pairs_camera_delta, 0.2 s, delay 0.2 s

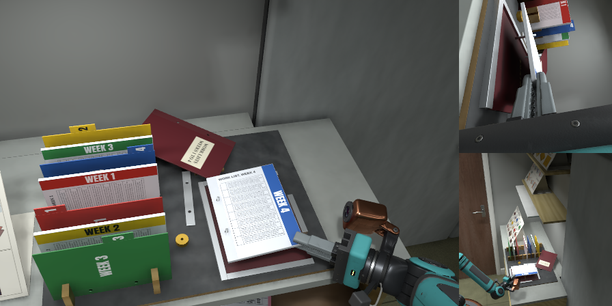R 133 165 843, -89 -28 36, -7 -70 -72, 5. Base. Camera 1572, 5 -70 -71

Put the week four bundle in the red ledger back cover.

position x=-1 y=+3 z=+6 rotation rx=-1.6 ry=+0.3 rz=+0.2 grip=-5 | base forward=+0 left=+0 turn_left=+0.0
